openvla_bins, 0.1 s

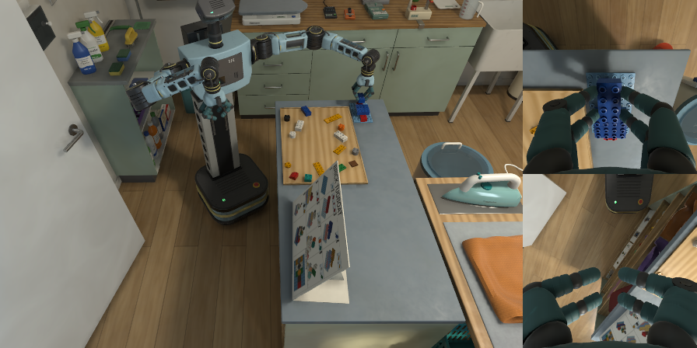R -179 -230 1405, 3 66 75, 86 -39 32, 19, tips 19 -18 109, 19 17 109, -19 17 109, -19 -17 109. L 527 -410 1825, 1 66 75, 100 1 -2, 25, tips 18 19 130, 19 -22 131, -19 -21 131, -19 20 130. Base. Camera 2037, -3 -66 -75

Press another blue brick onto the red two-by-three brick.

128 128 128 128 128 128 43 128 128 128 128 128 128 128 128 128 128 128 128 128 131 130 128 128 128 23 128 128 128 128 128 128 128 128 128 128 128 128 128 128 128
